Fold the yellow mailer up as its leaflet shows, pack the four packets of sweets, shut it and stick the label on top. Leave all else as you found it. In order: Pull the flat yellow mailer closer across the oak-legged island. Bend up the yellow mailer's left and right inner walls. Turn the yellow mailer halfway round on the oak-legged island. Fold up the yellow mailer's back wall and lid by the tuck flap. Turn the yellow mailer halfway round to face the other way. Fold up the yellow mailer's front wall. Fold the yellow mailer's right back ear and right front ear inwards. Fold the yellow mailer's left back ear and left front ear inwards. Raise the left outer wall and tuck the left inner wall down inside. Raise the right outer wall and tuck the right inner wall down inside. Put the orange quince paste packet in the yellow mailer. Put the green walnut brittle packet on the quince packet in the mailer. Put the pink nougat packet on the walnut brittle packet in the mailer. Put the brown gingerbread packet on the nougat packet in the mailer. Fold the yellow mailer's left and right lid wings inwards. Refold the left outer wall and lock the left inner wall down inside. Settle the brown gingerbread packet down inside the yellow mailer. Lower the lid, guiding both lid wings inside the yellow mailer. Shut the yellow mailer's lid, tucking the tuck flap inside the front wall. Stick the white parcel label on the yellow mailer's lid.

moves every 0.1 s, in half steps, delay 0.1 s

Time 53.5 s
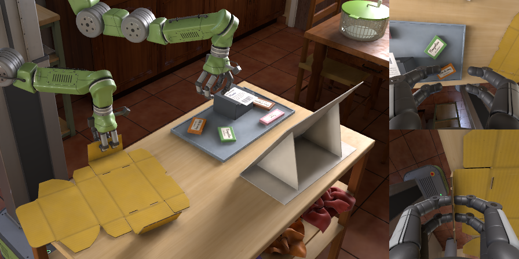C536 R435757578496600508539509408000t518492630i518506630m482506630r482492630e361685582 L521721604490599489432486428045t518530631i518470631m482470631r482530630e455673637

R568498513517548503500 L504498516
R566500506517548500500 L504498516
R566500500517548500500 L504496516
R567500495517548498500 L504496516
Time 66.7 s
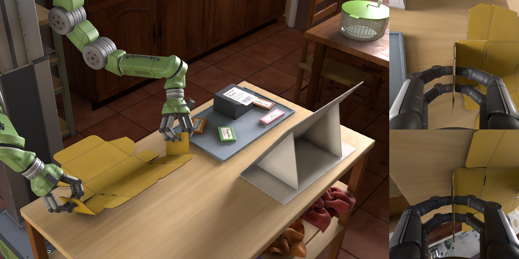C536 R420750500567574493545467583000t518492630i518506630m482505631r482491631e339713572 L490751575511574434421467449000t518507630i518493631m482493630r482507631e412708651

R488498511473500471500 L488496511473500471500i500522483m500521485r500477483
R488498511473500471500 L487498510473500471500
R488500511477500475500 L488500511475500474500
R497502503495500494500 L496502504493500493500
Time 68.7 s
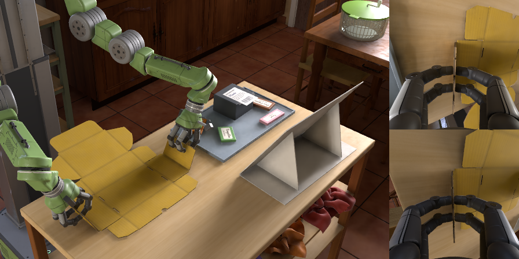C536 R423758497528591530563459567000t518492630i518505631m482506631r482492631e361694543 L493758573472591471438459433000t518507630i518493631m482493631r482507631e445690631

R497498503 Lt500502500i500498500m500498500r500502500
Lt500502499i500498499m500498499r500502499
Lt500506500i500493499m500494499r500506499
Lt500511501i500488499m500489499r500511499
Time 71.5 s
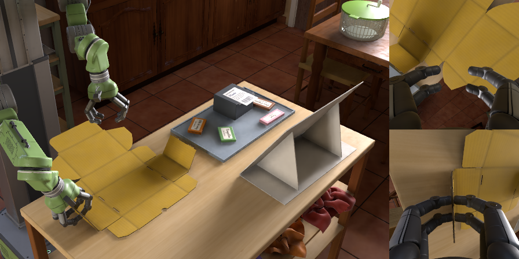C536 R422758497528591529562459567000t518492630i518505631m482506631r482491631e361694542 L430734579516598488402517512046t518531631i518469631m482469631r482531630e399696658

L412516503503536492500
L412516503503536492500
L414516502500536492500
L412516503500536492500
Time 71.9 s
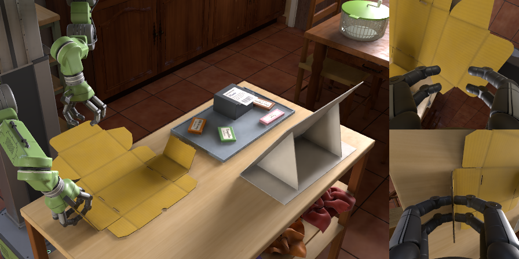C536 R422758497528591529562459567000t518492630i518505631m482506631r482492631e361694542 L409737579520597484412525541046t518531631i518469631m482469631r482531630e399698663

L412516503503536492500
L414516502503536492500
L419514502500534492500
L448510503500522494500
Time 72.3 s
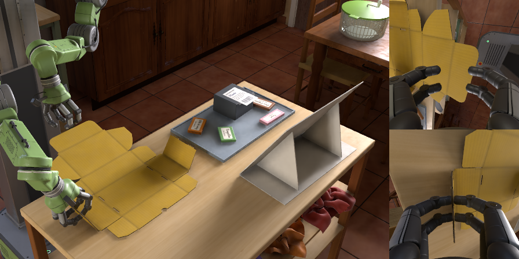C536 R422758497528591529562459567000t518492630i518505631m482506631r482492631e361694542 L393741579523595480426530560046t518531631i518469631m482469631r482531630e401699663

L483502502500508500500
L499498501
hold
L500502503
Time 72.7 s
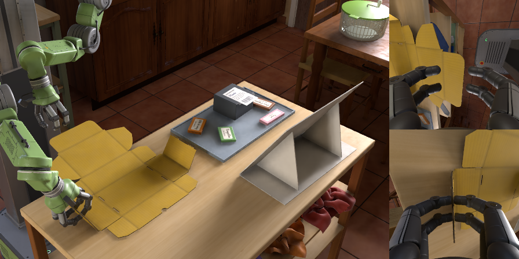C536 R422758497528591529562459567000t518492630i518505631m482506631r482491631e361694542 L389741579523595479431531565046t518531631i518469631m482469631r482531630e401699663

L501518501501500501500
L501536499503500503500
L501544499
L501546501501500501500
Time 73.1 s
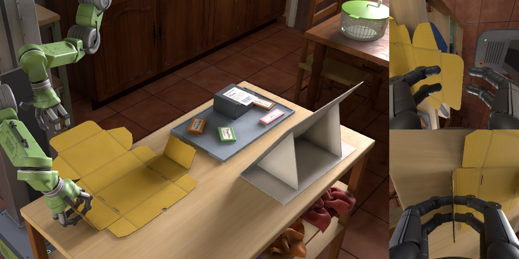C536 R422758497528591529562459567000t518492630i518505631m482506631r482491631e361694542 L389747578521596480430529565046t518531631i518469631m482469631r482531630e401701663

L501546501501500504500
L503544500501500504500
L507542496503500503500
L512532489
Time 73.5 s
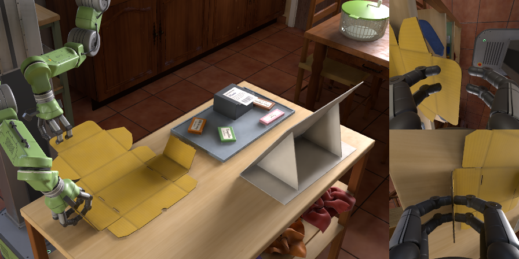C536 R422758497528591529562459567000t518492630i518505631m482506631r482491631e361694542 L390757578519596482429527566046t518531631i518469631m482469631r482531630e400703662

L523518481
L529498475
L522476482501500501500
L512456489501500504500
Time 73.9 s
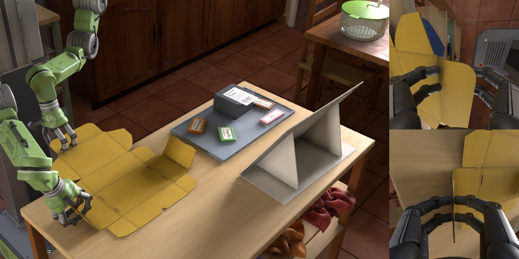C536 R422758497528591529562459567000t518492630i518505631m482506631r482492631e361694542 L395758573518597483429525566046t518531631i518469631m482469631r482531630e399704659

L507448493503500506500
L510444493504500504500
L519430485
L528416477
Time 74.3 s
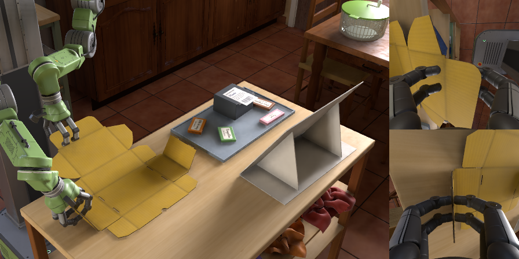C536 R422758497528591529562459567000t518492630i518505631m482506631r482491631e361694542 L397748571515598485429521567046t518531631i518469631m482469631r482531630e399700655

L532410470
L538410464
L545414460500500497500
L549420456499500496500
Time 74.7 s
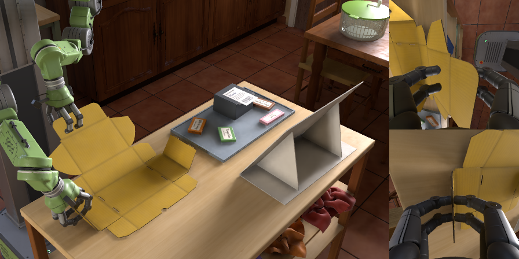C536 R422758497528591530562459567000t518492630i518506630m482505631r482491631e361694542 L406727563516598485429522567046t518531631i518469631m482469631r482531631e399692645

L554428452497500497500
L558434448496500496500t500500499
L562440444496500496500
L565446441496500496500
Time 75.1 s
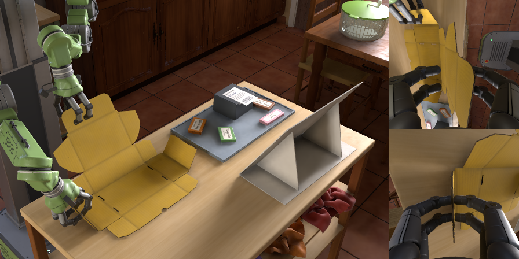C536 R422758497528591530563459567000t518492630i518506630m482505631r482491631e361694542 L417714553518597483429524566047t518531631i518469631m482469631r482531631e401684631

L567456440495500494500
L568464438495500494500
L571472435492500494500t500499500r500499500
L573480434492500494500
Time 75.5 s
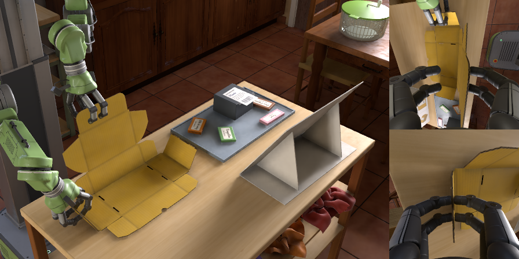C536 R422758497528591530563459567000t518492630i518506631m482505631r482491631e361694542 L434705537521596481430528566047t518531630i518469631m482469631r482531631e407679617

L573490434492500491500
L574498433489500488500
L573508434485500487500
L573516434485500487500
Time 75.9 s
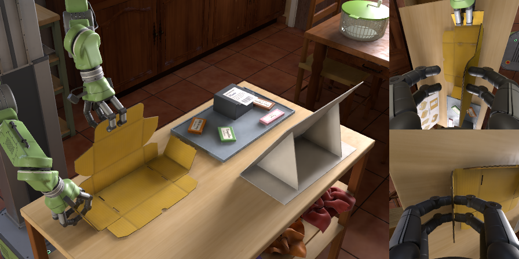C536 R422758497528591529563459567000t518492630i518505631m482505631r482491631e361694542 L450704522527593475432537563046t518531631i518469631m482469631r482531631e414676606

L571526435485500487500
L568534438485500484500
L567544440485500484500
L562550444485502484500
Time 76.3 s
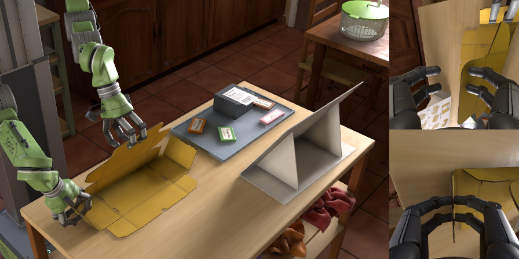C536 R422758497528591529563459567000t518492630i518505631m482505631r482491631e361694543 L465711508535588468436548560046t518531631i518469631m482469631r482531631e419677598

L548548457486502488500
L532540473489500491500
L523536478490500493500
L522534479492502491500r500501500
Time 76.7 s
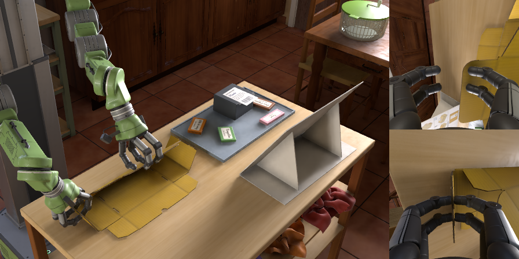C536 R422758497528591529562459567000t518492630i518505631m482505631r482491631e361694543 L474719499541583462439556556046t518531631i518469631m482469631r482531630e422678595

L512524489
L501510499
hold
hold
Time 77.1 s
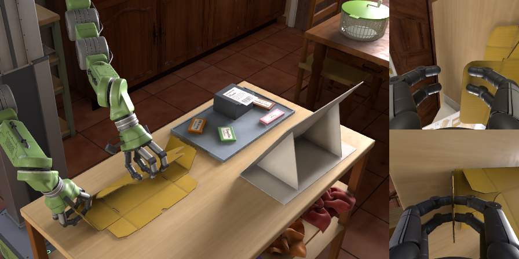C536 R422758497528591529562459567000t518492630i518505631m482506631r482491631e361694543 L476722497543581460441558556046t518531631i518469631m482469630r482531630e422679595

hold
L500500503
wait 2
R500498506
hold
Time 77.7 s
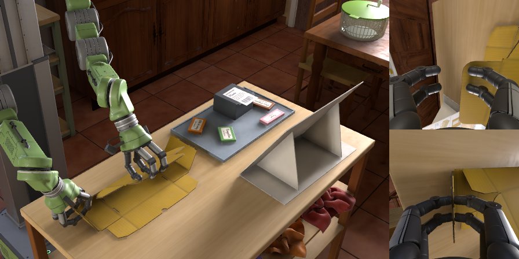C536 R422758497528591529562459567000t518492630i518505631m482505631r482491631e361694543 L476722497543581460441558556046t518531631i518469631m482469631r482531630e422679595

Lr500500501
R500498503
L487484515501500501500
L467456534507500507500
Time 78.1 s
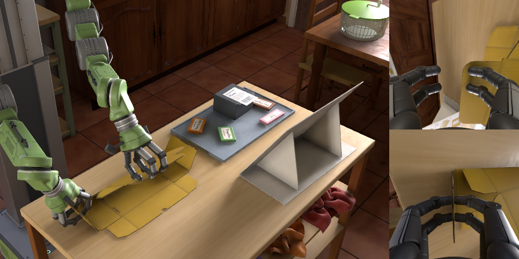C536 R422758497528591529563459567000t518492630i518505631m482506631r482491631e361694543 L475721498542582460441558556046t518531631i518469631m482469631r482531631e422679596

L449440551510500513500
L442440558511500514500r500501500
L437450562512498513500
L433456563514498512500
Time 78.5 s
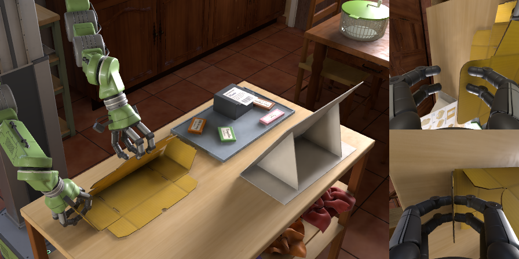C536 R422758497528591529562459567000t518492630i518505631m482505631r482491631e361694543 L461708511534588467435547560046t518531631i518469631m482469630r482532631e418678601

L432466565514500512500
L432474567512500513500
L430482569512500513500t500501500r500499500
L429490570512500513500
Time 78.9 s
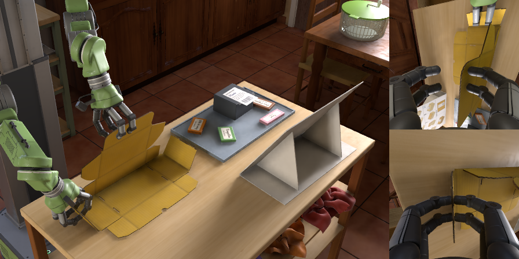C536 R422758497528591530562459567000t518492630i518505631m482506631r482491631e361694543 L446704525527593474432537563046t518531631i518469631m482469630r482531631e412678609

L427498569512500513500
L427506569510498510500
L429514570510498507500
L429520570508500506500
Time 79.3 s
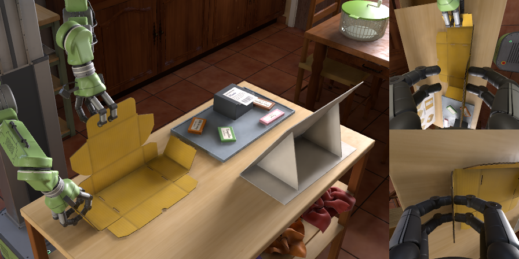C536 R422758497528591530562459567000t518492630i518505631m482506631r482491631e361694543 L431706540522595480430530565047t518531631i518469631m482469631r482531631e406679620

L437522562505500506500
L453522547504500504500
L465522536504500504500
L467522532504500504500
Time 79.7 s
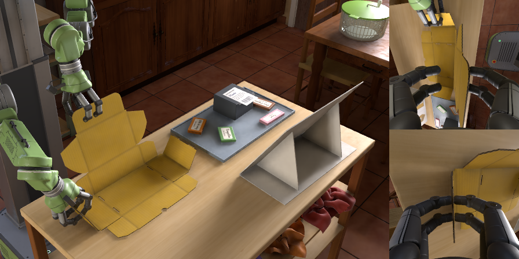C536 R422758497528591529562459567000t518492630i518505631m482506631r482491631e361694543 L421711549519596482429527566047t518531631i518469631m482469631r482531631e402681630

Rt500512492i500480485r500524481 L468522530
L469524532503500503500
R500496503499500501500 L478500523
R501496504494500505500e504514504 L494454508
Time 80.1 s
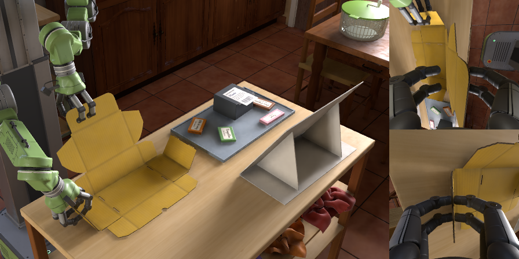C536 R423758497528592529562460567000t518492630i518505631m482506631r482492631e361694543 L415713554518597483429525566047t518531631i518469631m482469630r482531631e400683636

R503496506493500507500 L519432485499500499500
R503498506491500508500 L546440459497500497500
R503498506491500508500 L567452448500502497500t500500501
R503498506491500508500 L578456451500504497500t500497500i500506499m500505499r500494498
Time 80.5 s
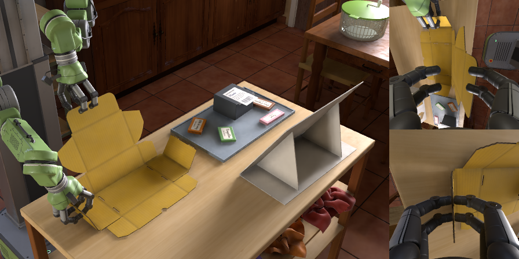C536 R423758498522595523565468569000t518492630i518505631m482506631r482492631e362696545 L426700545519597483430526567047t518531631i518469631m482469630r482531631e403677625

R504498507493500507500 L584462475503512500500t500499500i500502500m500502500r500497500
R504496507491500508500 L590470505507522504500t500499499i500503499m500503499r500496499
R503496509491500508500 L594474529513528507500t500498500i500500501m500500501r500500501
R503496509491500508500 L595476539514528509500r500501500
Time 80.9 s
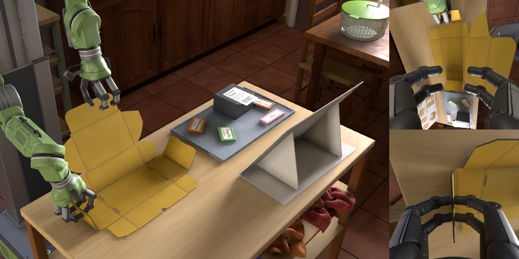C536 R424757499516597517566476571000t518492630i518505631m482506631r482491631e363697547 L445694547512598487441518579041t518529631i518472631m482472630r482527631e412669619

R504498507491500508500e506498503 L595482539513528507500t500495500i500505500m500504500r500496500e554476485
R504498504491500508500e510496505 L595488537513528507500t500495500m500505500e556476486
R503498506493498507500 L595498537508528506500m500505500e554478493
R503498506493500507500 L592510537505526506500t500498499i500504498m500504498r500496498e552490500
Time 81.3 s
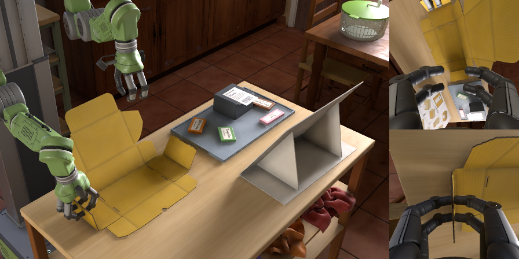C536 R424757499511599511567484572000t518492630i518505631m482506631r482491631e365696549 L466693554504600493458508591031t518524631i518477630m482476631r482523630e424663617

R501498507491500508500 L591522538501522504500t500501500i500501500m500501500r500499500e552500503
R504496507491500508500 L592524539500522506500t500501499i500502499m500503499r500498499e552498506
R503498506491500508500 L591524538498522504500t500497499i500507498m500508498r500493498e552494506
R503498506491500508500e511504506 L591526538498522504500t500499500i500501500m500501500r500499500e555496503
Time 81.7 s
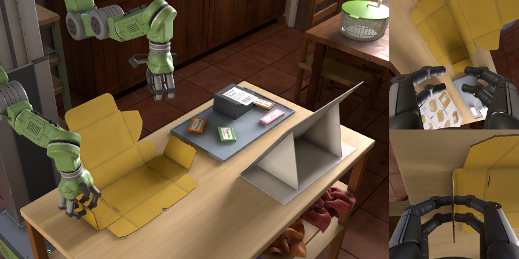C536 R425757500505600505568493573000t518492630i518505631m482506631r482492631e366696551 L486698562498600494474506596026t518523629i518481629m482481629r482519629e435662619

R503498506491500508500e508504503 L591528538498522504500t500499501i500498501m500497501r500502501e562506499
R503498506491500508500 L591526535498522504500m500495502
R501498504494500505500 L570518527499516501500i500497501r500503501
L532508514
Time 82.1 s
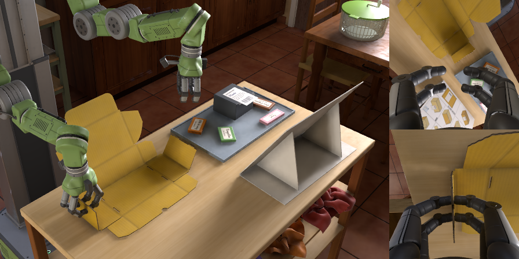C536 R426757501500600500568500573000t518492630i518505631m482506631r482492631e368697553 L503703568493600494487505599029t518523631i518478630m482477631r482522630e448662619

L504500504
L493498501
hold
R499498501 L497500500500500500500
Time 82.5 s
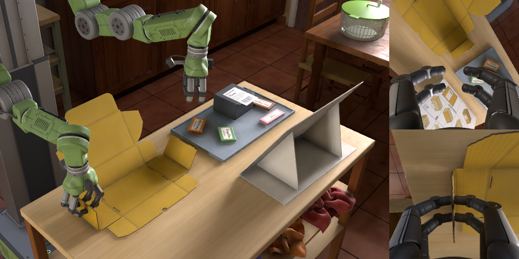C536 R425757501500600500568500573000t518492630i518505631m482506631r482492631e368697553 L502703568494600493487506599030t518523631i518477630m482477631r482523630e448663619

hold
R499500501
hold
R497498500
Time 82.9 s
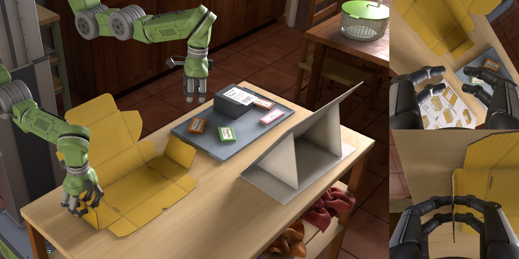C536 R426757501500600500568500573000t518492630i518505631m482506631r482492631e368697553 L503703568494600493487506599030t518523631i518477630m482477631r482523630e448662619

hold
hold
Li500499501r500501501
Lt500506506i500494506m500494506r500506506
Lt500521515i500478515m500478515r500522515
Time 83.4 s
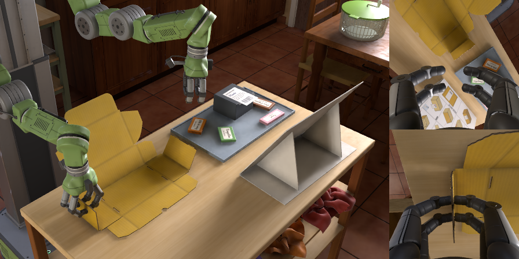C536 R425757500500600500568500573000t518492630i518505631m482506631r482492631e368697553 L503703568494600493487506599033t518524632i518476632m482476632r482524632e448663619

Lt500536516i500461516m500461516r500539516
Lt500542509i500457509m500457509r500543509
hold
Lt500516499i500486499r500514499
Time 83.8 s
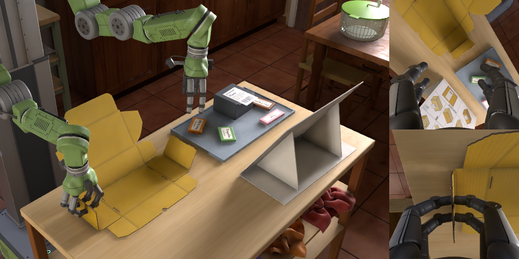C536 R425757500500600500568500573000t518492630i518505631m482506631r482492631e368697553 L503703568494600493487506599126t518571647i518429647m482428647r482571647e448662619

Lt500505499i500495499m500496499
hold
R494500505500502500500 L497498506t500497500i500503500m500502500r500497500
R474500530500520500500 L500498517500504500500t500491500i500509500m500508500r500491500
R452498557499538501500 L503496533500508500500t500488500i500512500m500512500r500489500
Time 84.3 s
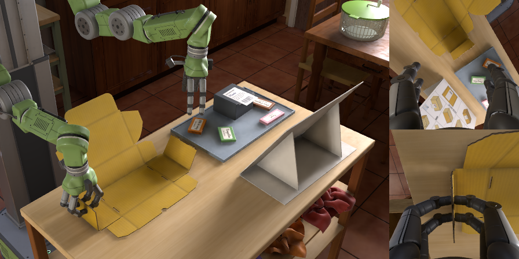C536 R424757503500600500572500569000t518492630i518505631m482506631r482492631e366698555 L503703569494600494488505599124t518570647i518430647m482430647r482570647e448663620

R444498575500548500500 L503494541499508499500t500490499i500511499m500511499r500490499
R447498581501550501500e469514532 L500496544499508499500t500493499i500511499m500511499r500490499e497498520
R454500582501550501500e450518555 L503498541500508500500t500495500i500511500m500511500r500489500e500498511
R460500582500550500500 L506498538500510500500t500495500i500513500m500513500r500488500
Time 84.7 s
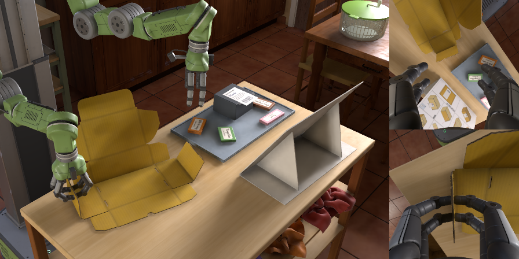C536 R411757521500600499594500535000t518492630i518505631m482506631r482492631e353703568 L504703579494600494495506600095t518557647i518447646m482446646r482554647e447663624

R467502584501550501500 L506500538500510500500t500494500i500513500m500513500r500488500
R475500587501550501500 L505498540500508500500t500493500i500512500m500512500r500488500
R482500591503550500500 L505498540500508500500t500492500i500512500m500512500r500488500
R489500593503550500500 L503498541501508499500t500491500i500512500m500512500r500488500
